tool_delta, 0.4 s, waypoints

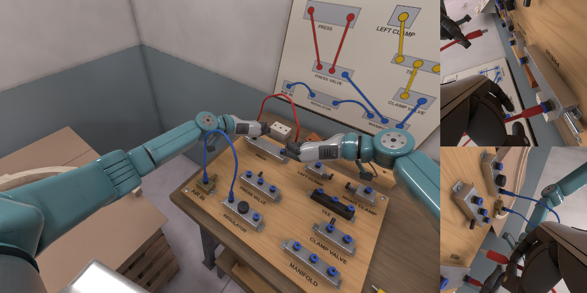R 202 423 416, -31 49 81, -94 -3 -34, 0, tips 18 38 107, 19 53 108, 7 45 63. L 131 479 571, 43 42 80, -90 14 41, 11, tips 18 -28 107, 18 -66 108, 6 -43 74. Base. Head 25 46. Camera 584, 0 72 70, 100 0 0

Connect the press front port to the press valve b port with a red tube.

R500500499500500500500t503524482i505478483m500500500 L499503474500500500499t500499500i500500500m500500501 B500500500
